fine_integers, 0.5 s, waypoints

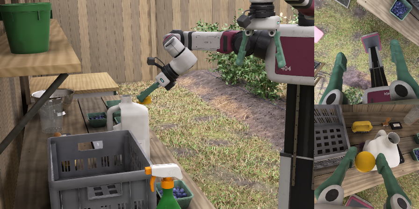R 341 -514 289, 25 -72 -65, -94 -33 0, 45. L 528 -16 470, 0 0 -100, 0 -100 0, 100. Camera 1654 335 656, -83 -50 -25, -51 86 -3
34134,-51385,28868,20221,-14321,9393,4491,52777,-1616,46986,-31409,1,13,10000

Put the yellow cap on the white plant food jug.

30129,-57102,31383,17013,-17037,7874,3000,52754,-1607,46998,-31411,-1,12,10000
